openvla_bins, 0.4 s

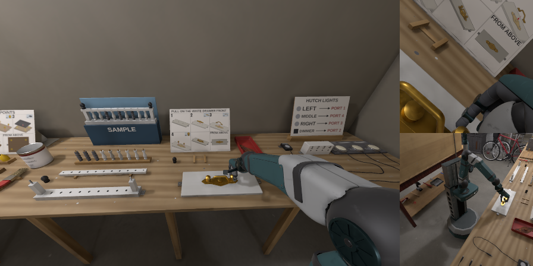R 167 223 690, 0 86 52, -2 -52 85, 9, tips 6 28 124, 19 61 125, 6 44 72. Base. Head 12 31. Camera 1451, 0 -86 -52

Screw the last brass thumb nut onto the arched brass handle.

128 128 128 128 128 128 47 125 113 130 127 142 131 128 128 128 128 128 128 128 128
